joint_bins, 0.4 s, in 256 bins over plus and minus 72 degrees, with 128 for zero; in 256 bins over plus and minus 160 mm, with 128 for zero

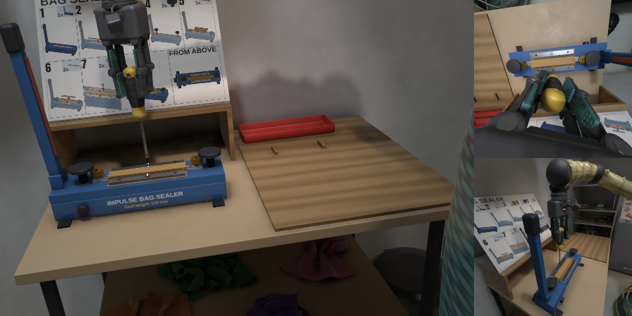R joints 120 23 66 84 -62 -83 -67, 815 -36 239, -1 -1 -100, 87 50 -1, 31. Torso joints 535. Base. Camera 80 422 435, 66 -64 -40, -72 -69 -7

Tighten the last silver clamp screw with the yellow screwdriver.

135 124 116 127 137 135 207 0 128 128 128 128
